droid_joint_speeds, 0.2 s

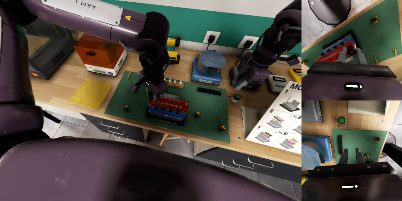R joints 123 40 -128 91 -74 24 39, 530 -266 945, 0 0 -100, -99 -13 0, 24. L joints 116 27 -111 117 -72 16 144, 400 79 916, 0 1 -100, 56 83 0, 31. Torso joints 664. Base. Camera 122 16 1359, 50 13 -86, 24 -97 0

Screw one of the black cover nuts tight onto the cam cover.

[0.00, 0.00, 0.00, 0.00, 0.00, 0.00, 0.00, 0.79, 0.00, 0.00, 0.00, 0.00, 0.00, 0.00, 0.01, 0.87, 0.000, 0.000, 0.000, 0.00]
